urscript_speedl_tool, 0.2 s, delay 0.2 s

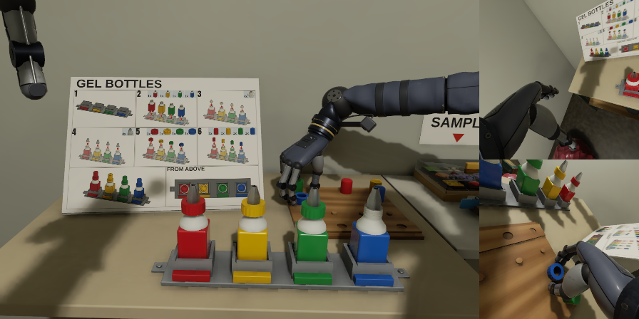R 143 327 755, 0 100 0, -84 0 -54, 45, tips 15 17 124, 24 77 125, 6 77 125, -10 41 66, -21 39 60. L -179 28 285, 0 100 0, 75 0 -66, 96, tips 15 12 123, 21 -106 124, 4 -106 125, -13 -107 122, -28 -104 102. Base. Camera 351, 1 31 95, 100 -2 0

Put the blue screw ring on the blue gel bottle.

speedl(in_tool([0.000, 0.000, 0.000, 0.00, 0.00, 0.00]), a=5) # right
rq_move(165) # right
set_thumb([0.000, 0.005, 0.000]) # right
set_index([0.000, -0.006, 0.000]) # right
set_middle([0.000, -0.006, 0.000]) # right
set_ring([0.000, 0.000, 0.000]) # right
set_little([0.000, 0.000, 0.000]) # right
speedl(in_tool([0.000, 0.000, 0.000, 0.00, 0.00, 0.00]), a=5) # left
rq_move(0) # left
set_thumb([0.000, 0.000, 0.000]) # left
set_index([0.000, 0.000, 0.000]) # left
set_middle([0.000, 0.000, 0.000]) # left
set_ring([0.000, 0.000, 0.000]) # left
set_little([0.000, 0.000, 0.000]) # left
set_base([0.000, 0.000, 0.00])
